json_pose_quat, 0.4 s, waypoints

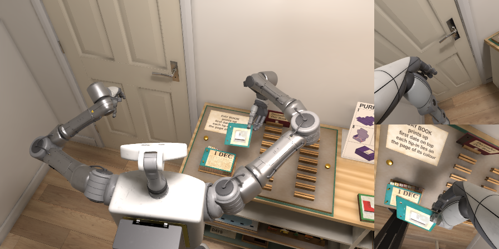R 553 -302 247, -83 35 -43, 35 -28 -89, 0, tips 18 45 134, 26 58 135, 7 58 135, -11 57 129. L 585 336 291, 0 0 -100, -100 0 0, 104, tips 9 10 133, 25 -112 135, 7 -113 135, -11 -113 131. Base. Camera -467 -243 1523, 61 14 -78, 15 -99 -6
{"right": {"position": [0.553, -0.302, 0.247], "rotation": [0.424, -0.733, -0.422, 0.323], "gripper": 0.000, "thumb": [0.018, 0.045, 0.134], "index": [0.026, 0.058, 0.135], "middle": [0.007, 0.058, 0.135], "ring": [-0.011, 0.057, 0.129]}, "left": {"position": [0.585, 0.336, 0.291], "rotation": [0.001, 0.708, -0.707, -0.001], "gripper": 0.104, "thumb": [0.009, 0.010, 0.133], "index": [0.025, -0.112, 0.135], "middle": [0.007, -0.113, 0.135], "ring": [-0.011, -0.113, 0.131]}, "base": [0.000, 0.000, 0.000]}

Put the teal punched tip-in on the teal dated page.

{"right": {"position": [0.528, -0.216, 0.210], "rotation": [0.480, -0.695, -0.353, 0.402], "thumb": [0.019, 0.064, 0.126], "index": [0.023, 0.046, 0.130], "middle": [0.006, 0.052, 0.133], "ring": [-0.011, 0.057, 0.130]}, "left": {"position": [0.585, 0.336, 0.290]}}
